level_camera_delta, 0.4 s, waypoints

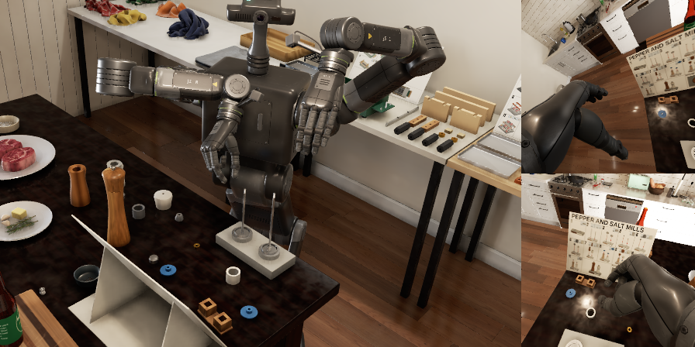R -30 752 1215, 33 87 -37, -75 0 -66, 8, tips 15 30 124, 15 64 126, 6 43 74, -10 40 66, -22 39 59. L 144 566 1096, 0 100 0, 36 0 93, 96, tips 15 12 123, 21 -106 124, 4 -106 125, -13 -107 122, -28 -104 102. Base. Camera 1056, 3 52 85, 100 -7 0

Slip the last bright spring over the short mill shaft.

R351519466500496500502t500498500i500501500m500500500r500500500l500500499 L500500501500500500500 B500500500
